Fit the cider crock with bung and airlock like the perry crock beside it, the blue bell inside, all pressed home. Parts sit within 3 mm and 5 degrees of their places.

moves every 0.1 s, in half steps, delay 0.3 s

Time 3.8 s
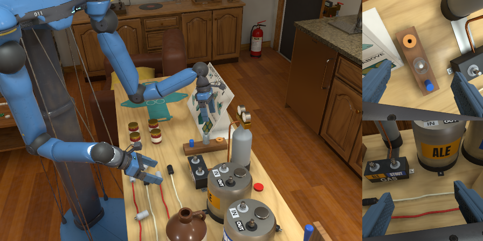C534 R470715474578560517524496403094e353692498 L527718572516597480462487408094e442688584

hold
R493498490500502500500 L500488496498502496500
R484494476500506500500 L502470486498504492500
R469488457500510500500 L502450477495506485500
R455484438501512502488 L502430468491506476500
R446482424501514502500 L503422465490506469500
R443480419501516502474 L503424465489506468500
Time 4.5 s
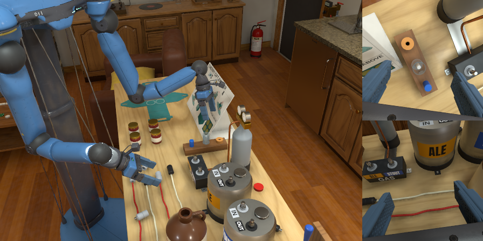C534 R468714471578560515521496402094e352692499 L527713570520596479459488409094e442688584

R442480417501516502500 L502430468488506466500
R442480417501514502477 L503434470488506466500
R442480417502512504500 L503432470488506466500
R442482417502512504492 L503430470488504466500
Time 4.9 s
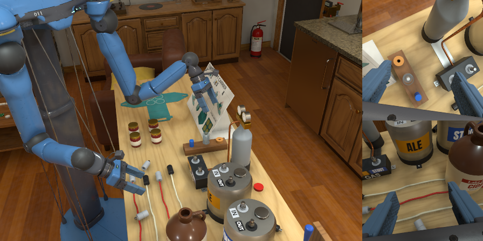C534 R456710454579561507511497401070e350692500 L528697562540587470453492412094e438689583

R442482417501512502500 L502428468486504467500
R442480417501512502500 L502428468488506470500
R442480417502512504500 L504436471491506476500
R442480417502512504500 L503450479492504484500
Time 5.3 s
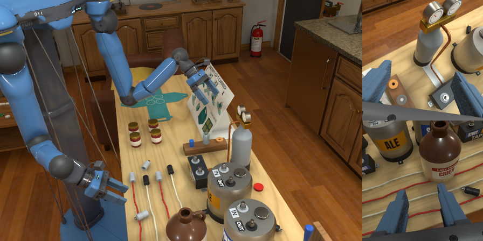C534 R443706436578562500501499400046e352692499 L529682556559571462448497414094e432690583

R446482419501512502500 L502470486496502491500
R452482428501510502500 L501488493
R460486444501508502500
R471490458500506500500
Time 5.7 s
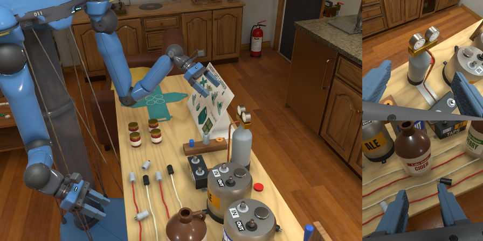C534 R430702417577564494492500400046e356691491 L529669550568558455445500416094e431691583

R484494476500504500500
hold
L501500502
R500500500
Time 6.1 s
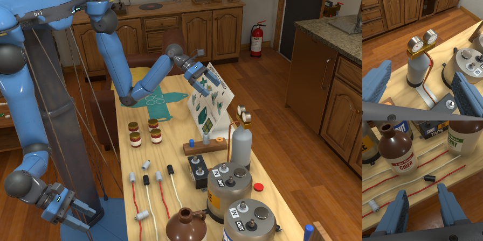C534 R423699406576564490487500401046e357690484 L529669549569557455445500416094e432691583

hold
B500500504
B499500514
B497500527
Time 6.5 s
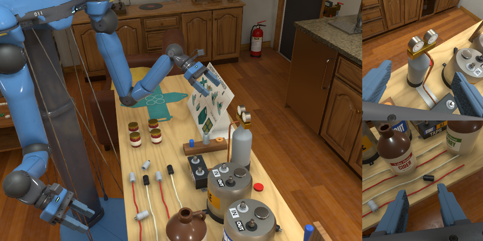C534 R422699405576564490487500401046e357690483 L529669550569557455445500416094e432691583

B495500540
B494500551
B494501561
B494501568
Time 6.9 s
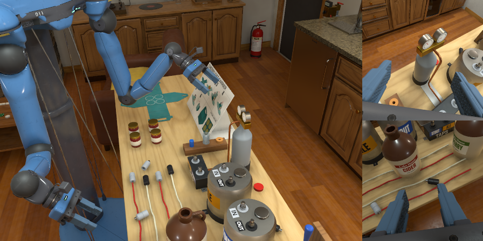C534 R430699409577564494492501400046e360690483 L529669559571557459450500413094e430691586

B493500572
B492499573
B492500573
B493500570
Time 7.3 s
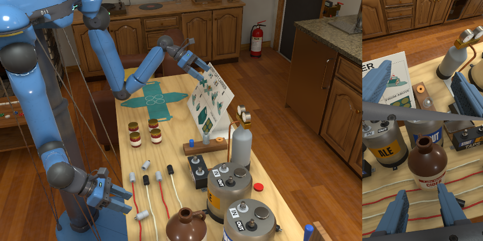C534 R454699425576564509512500401046e370690484 L522669592578557473467500405094e421691598

B494500563
B495500555
B496501545
B497500533
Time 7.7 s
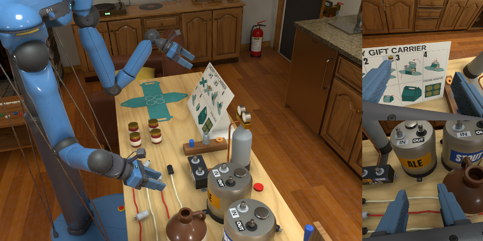C534 R477699448572564525533500406046e383690488 L508669626582557491489500401094e407691610

B498500519
B499500508
B500501509
B501501520
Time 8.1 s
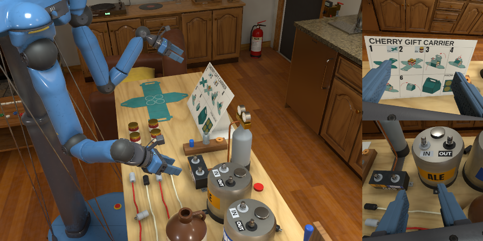C534 R488699464569564534544500410046e391690492 L496669644582557501501500400094e397691616

B502502534
B503503546
B503504556
B503505564
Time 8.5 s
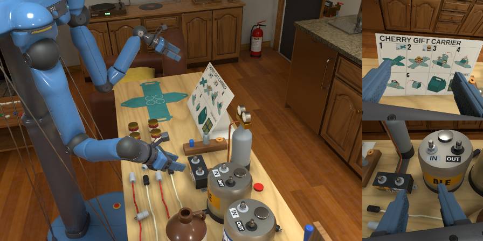C534 R493699470567564538548501413046e393690493 L492669649582557505506500400094e395691617

B503505570
B503505573
B503504574
B504504573
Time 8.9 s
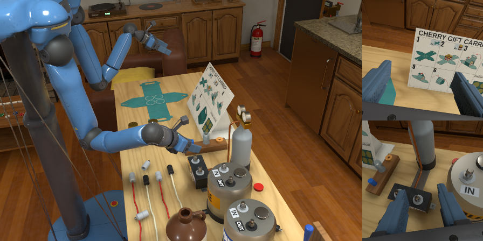C534 R508699497559564549563500423046e404690501 L475669674580557519524500403094e386691624

B504504569
B503505562
B502504553
B502503543
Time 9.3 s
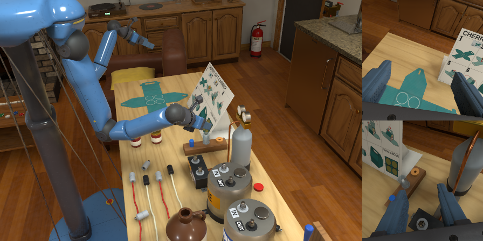C534 R519699533547564561579500439046e418690514 L448669698573557537545500411094e372691630

B502502532
B501501519
R501500497
hold
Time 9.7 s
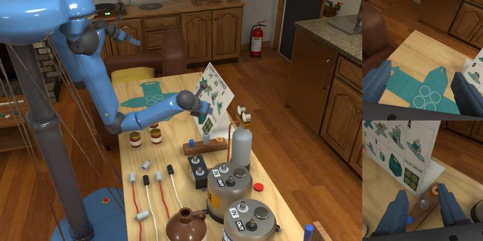C534 R521699559537564567587500451046e425690525 L426669711567557547558500418094e361691632

hold
hold
hold
R504512505500498500500
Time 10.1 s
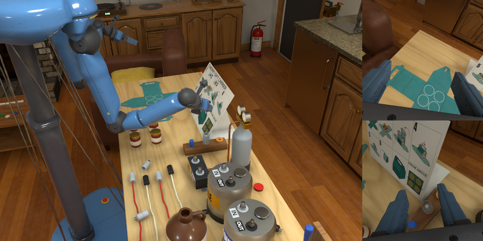C534 R522699562536564568588500453046e426690528 L423669712566557549559500420094e358691632

R513528509500496500500
R524548513500492500500
R532564516500490500500
R534576519500488500500
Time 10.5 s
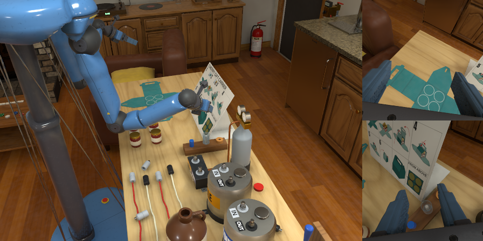C534 R522701563535564568589500454046e427690528 L423669713566557549560500420094e358691632

R537580522500486500500
R537580522500486500500
R535578521497488499500
R531572518497490499500
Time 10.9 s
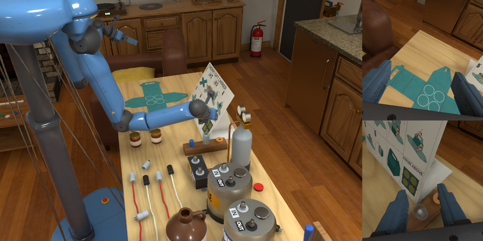C534 R529716567529564571592501462046e432689528 L423669712566557549560500420094e358691632

R527560516500492500500
R521544512500494500500
R514530507
R506516504499498498500
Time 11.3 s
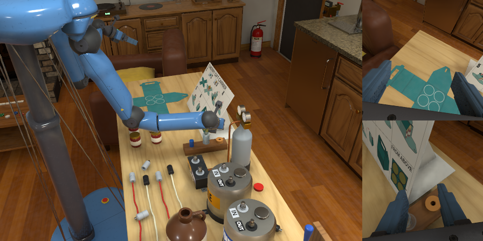C534 R537732572522564573596500471046e443686529 L423669712566557549560500420094e358691632

hold
hold
hold
R500518500
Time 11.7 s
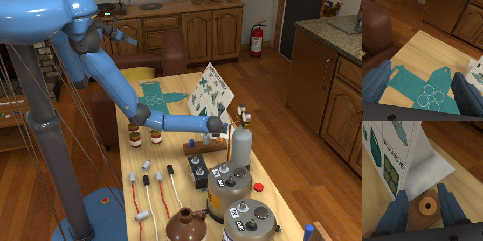C534 R540738573521564574596500473046e449683529 L423669712566557549560500420094e358691632

R503540501
R502554504
R503558505
R502548504
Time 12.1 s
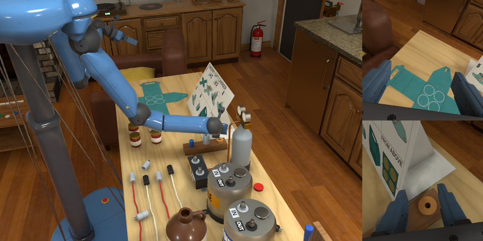C534 R540741573521564574596500473046e450683529 L423669712566557549560500420094e358691632

R501534502
R500518500
hold
hold
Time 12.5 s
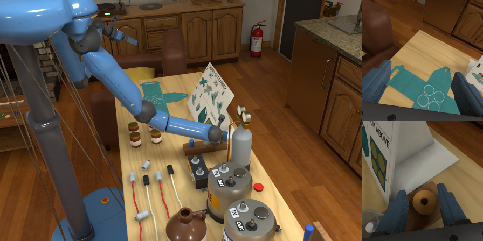C534 R540752574521564574596500473046e456680530 L423669712566557549560500420094e358691632

R499498498498500501497
hold
hold
R498500501500500500497
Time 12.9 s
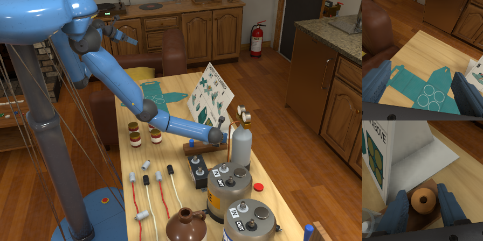C534 R540753574521564574596500473046e457679530 L423669712566557549560500420094e358691632

hold
R500500500502500499497
hold
R500498500500500500497
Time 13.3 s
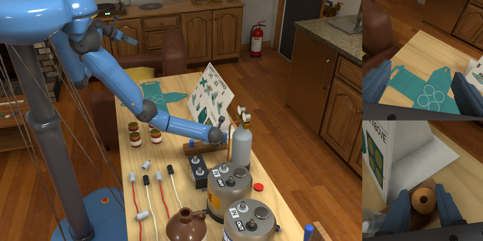C534 R540753574520565573596500473040e457679530 L423669712566557549560500420094e358691632

R500500500
R500500500500500500497
hold
R500500500500500500497
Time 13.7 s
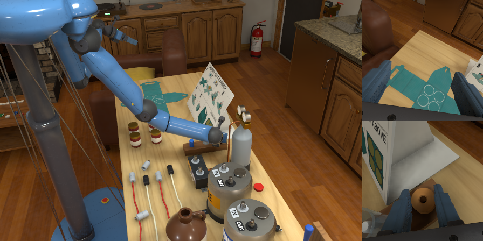C534 R540753574521564574596500473036e457679530 L423669712566557549560500420094e358691632

R500500500500500500497
R500498500500500500497
R500498500500500500497
R500500500500500500497
R500500500500500500497
hold
R498500501500500500497
R498496501
R500480500498502501500
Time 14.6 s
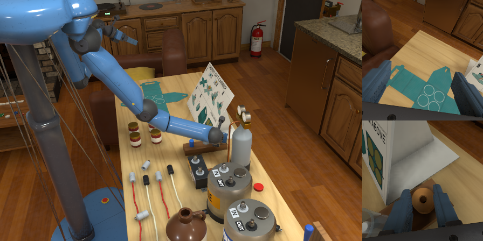C534 R540753574521564574596500473034e457679530 L423669712566557549560500420094e358691632

R499460498
R499432498498504501497
R498412492496508502500
R492412469495516503500
R483426442495524503500
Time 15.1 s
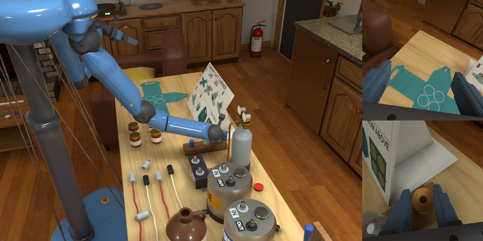C534 R540749574521565573596500472034e454681530 L423669712566557549560500420094e358691632

R476446418496530502500
R475462406496534502500
R473472402496536502500
R474474404497536504500
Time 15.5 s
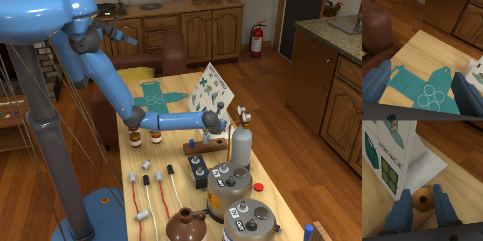C534 R538731567528568567592500461034e442686529 L423669713566557549560500420094e358691632

R474476408499536503500
R475476410498536501500
R476476409498536501500
R477474411499536503500
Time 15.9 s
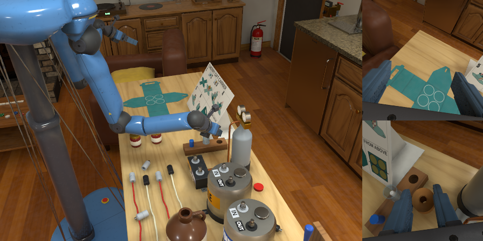C534 R533724546544571556579500438034e428690526 L423669712566557549560500420094e358691632

R476476412499538503500
R476476412498538501500
R476476414500536500500
R476476414500536500500
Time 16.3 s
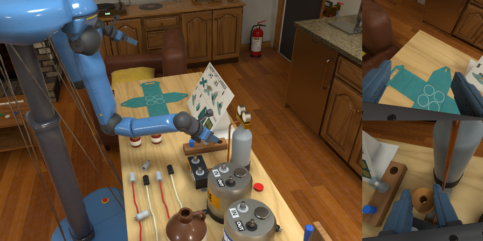C534 R527718527556571542559500419034e419691526 L423669712566557549560500420094e358691632

R476476412500536500500
R474476413500536500500
R474478413499536498500
R473478411499538498500
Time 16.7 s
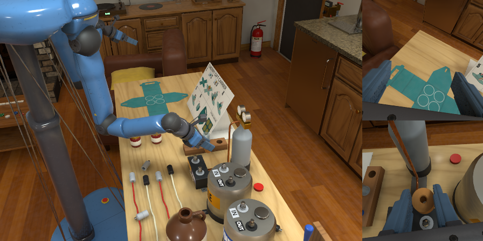C534 R522713508565572524535501406034e414692527 L423669712566557549560500420094e358691632

R470476410499538498500
R467476412499536498500
R466478410498536496500
R462478407498536496500
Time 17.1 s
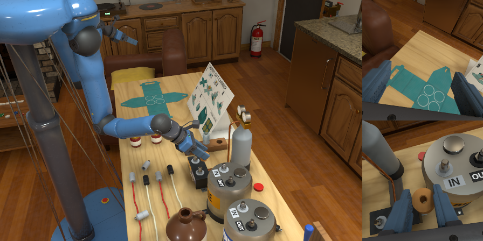C534 R516708488570571506507501400034e412692528 L423669712566557549560500420094e358691632

R458480407498536496500
R455480406498536496500
R450484404498536496500
R443488408497536495500
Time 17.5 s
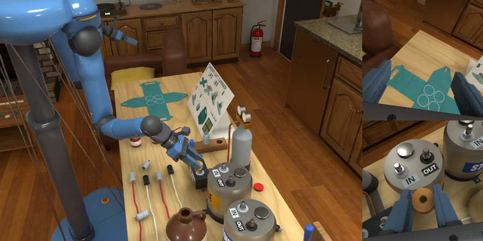C534 R508703468571569486480500402034e412692527 L423669712566557549560500420094e358691632

R438494417496534495500
R439500429496530497500
R450504451496522497500
R465506473497516499500
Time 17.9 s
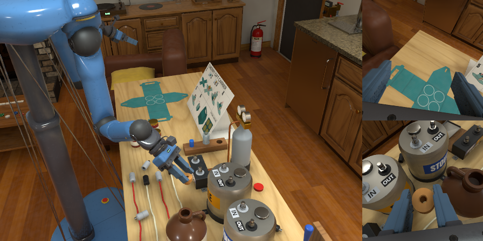C534 R497699448567567466454501411033e413692525 L423669712566557549559500420094e358691632

R481506489
R494502496500502500500
hold
hold
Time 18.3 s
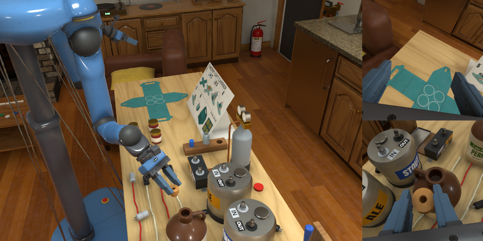C534 R486700436561565454439500420034e412692527 L423669712566557549560500420094e358691632

R513500481
R528500460
R537502451
R536504450
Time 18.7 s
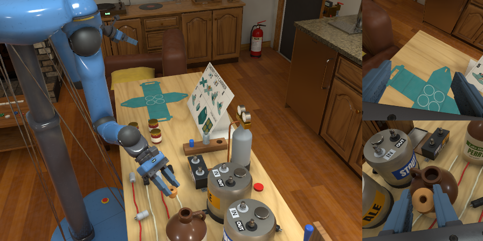C534 R486700436560565453439500421034e412692527 L423669712566557549560500420094e358691632

R530504457
R523504469
R512506483
R505508491
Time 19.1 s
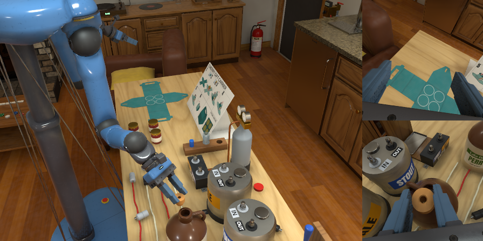C534 R493701426560565453439500421034e418691517 L423669712566557549559500420094e358691632

R501508497
R500510500
R500516500500500500506
R500522500
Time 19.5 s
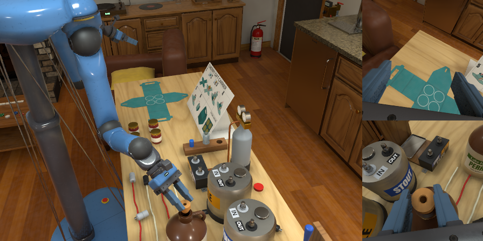C534 R496702421560565453439500421035e421690513 L423669712566557549560500420094e358691632

R500522500500500500506
R498518501
R498510501
hold
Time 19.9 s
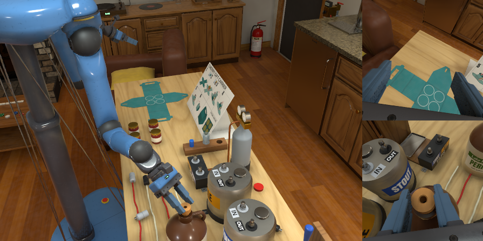C534 R496706421560565453439500421036e420690514 L423669712566557549560500420094e358691632

R500504500500500500506
hold
hold
hold
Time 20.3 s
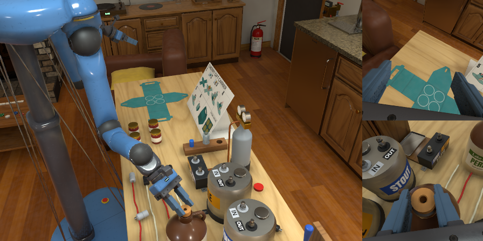C534 R496708421561564453439500421036e420690514 L423669713566557549560500420094e358691632

R500512500501500502492
R502518499
R502526499
R502532499
R502536499
hold
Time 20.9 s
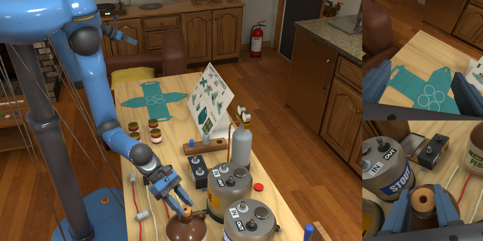C534 R496708421561563452439499421036e420690515 L423669713566557549560500420094e358690632

R502536499
R502534499
R502522499
R502510499
R502502499
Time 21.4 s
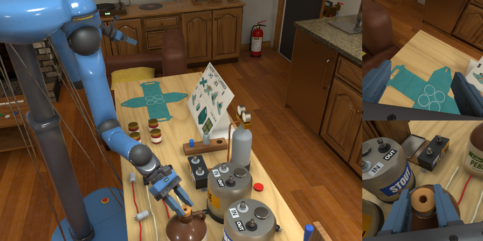C534 R496708421562562451439499421036e419690515 L422669713566557549560500420094e358690632

R500494500
hold
R500492500
hold
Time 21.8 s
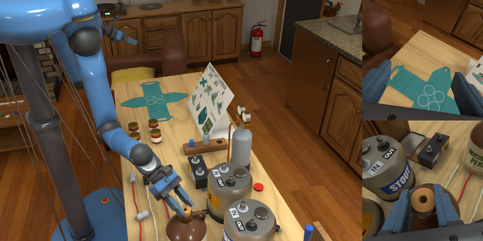C534 R496708421561564453439500421036e419690515 L423669712566557549560500420094e358691632

hold
R500492500499502498522
hold
hold
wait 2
